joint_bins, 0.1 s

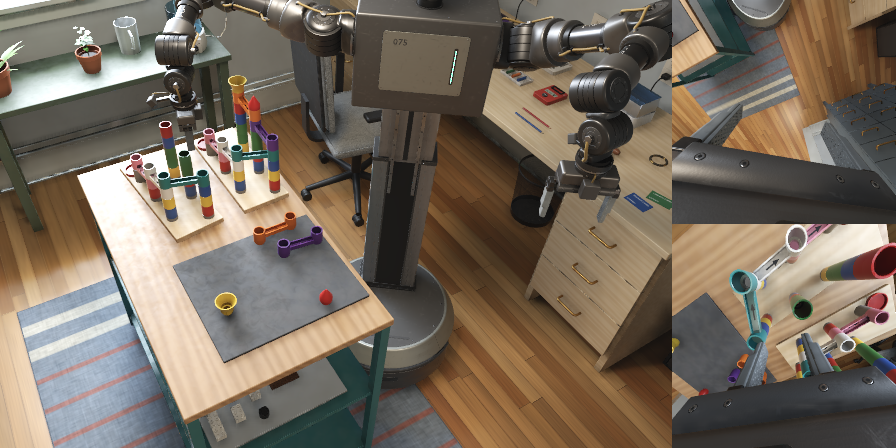R joints 69 114 -88 119 -71 -1 -16, 158 -630 267, 0 0 -100, -94 -35 0, 48. L joints 130 32 -129 91 -74 32 142, 539 328 476, 1 0 -100, 0 100 0, 110. Torso joints 916. Base. Camera 1524 -93 1368, -70 -6 -71, -11 99 3

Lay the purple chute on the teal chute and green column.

127 118 128 137 127 121 142 111 128 128 128 128 128 128 128 255 128 128 128 128
